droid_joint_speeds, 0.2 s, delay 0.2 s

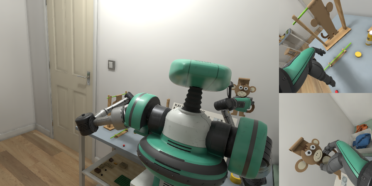R joints 47 10 -33 128 -41 -97 121, 558 -146 406, 98 16 -9, 17 -99 1, 39, tips 13 19 124, 23 72 125, 6 75 125, -11 43 56, -22 42 51. L joints -30 60 47 126 40 -100 81, 351 523 124, 0 -9 -100, -26 -96 9, 96, tips 15 12 123, 23 -106 124, 6 -106 125, -10 -40 66, -22 -39 60. Torso joints 208. Base. Camera -611 -165 677, 83 49 -27, 53 -85 8

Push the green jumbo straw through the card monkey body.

[0.01, 0.00, 0.00, 0.00, 0.00, 0.00, 0.00, 0.75, 0.000, 0.000, 0.000, 0.000, 0.000, 0.000, 0.000, 0.000, 0.000, 0.000, 0.000, 0.000, 0.000, 0.000, 0.000, -0.28, -0.12, 0.23, 0.03, -0.15, -0.05, 0.16, 0.00, 0.000, 0.000, 0.000, 0.000, 0.000, 0.000, 0.000, 0.000, 0.000, 0.000, 0.000, 0.000, 0.000, 0.000, 0.000, -0.001, 0.000, 0.000, 0.00]
